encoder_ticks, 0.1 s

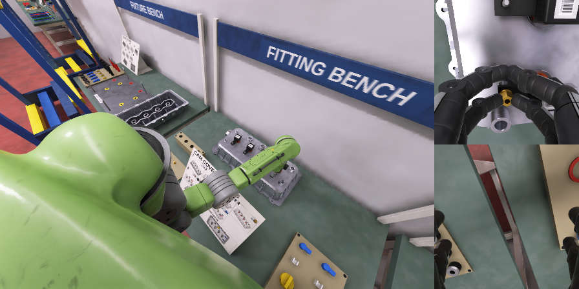R joints 77 -54 95 68 125 141 -17, 147 -494 167, 0 0 -100, 42 91 0, 126, tips 18 -74 147, 18 74 147, -18 74 147, -18 -74 147. L joints -20 -2 64 37 35 -112 -132, 550 30 99, 13 -2 -99, 98 -15 14, 0, tips 18 6 145, 18 -4 145, -18 -10 145, -18 13 146. Torso joints 839. Base. Head 38 53. Camera 90 44 804, 47 37 -80, 61 -79 0
2929,1436,3133,2823,3473,3653,1854,126,18,-74,147,18,74,147,-18,74,147,-18,-74,147,1816,2020,2780,2473,2443,778,546,0,18,6,145,18,-4,145,-18,-10,145,-18,13,146,839,0,0,2048,2479,2651

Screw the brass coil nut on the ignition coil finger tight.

2929,1436,3133,2823,3473,3653,1854,126,18,-74,147,18,74,147,-18,74,147,-18,-74,147,1815,2019,2780,2474,2440,782,551,11,18,16,146,18,-16,146,-18,-16,146,-18,17,146,839,0,0,2048,2478,2651
